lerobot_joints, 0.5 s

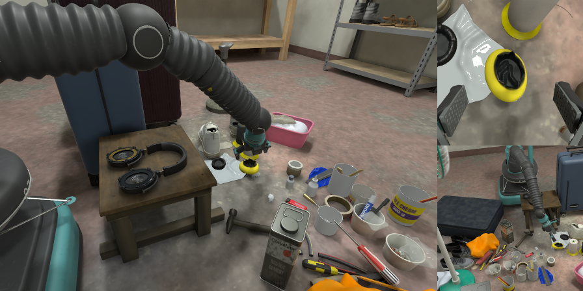R joints -10 82 50 46 34 74, 841 227 101, 27 45 -85, 96 -22 19, 96. Torso joints 53. Camera 420 -386 585, 36 77 -53, 91 -40 3
{"j1.pos": -9.6, "j2.pos": 82.5, "j3.pos": 50.1, "j4.pos": 45.8, "j5.pos": 34.0, "j6.pos": 73.9, "grip.pos": 100, "t1.pos": 53.4}

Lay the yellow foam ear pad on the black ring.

{"j1.pos": -10.0, "j2.pos": 85.1, "j3.pos": 46.4, "j4.pos": 51.0, "j5.pos": 34.2, "j6.pos": 89.3, "grip.pos": 100, "t1.pos": 53.4}
